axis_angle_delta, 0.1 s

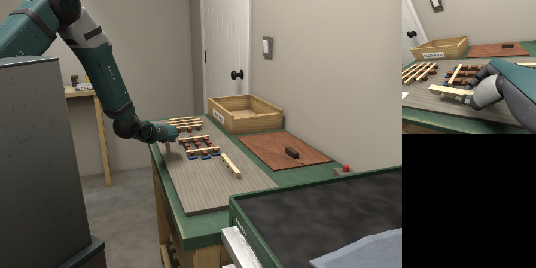R 77 -613 66, 52 -57 -63, -73 -68 2, 0, tips 15 35 124, 16 59 125, 6 41 63. Base. Camera -628 197 465, 53 -78 -34, -83 -56 -4

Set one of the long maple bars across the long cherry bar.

position: 0.0 0.0 0.0; rotation: -0.08 0.47 -0.88 0.2; thumb: 0.1 1.1 -0.3; index: 0.2 -1.1 -0.4; middle: -0.1 0.0 0.0
base: 2.8 -0.1 -2.6
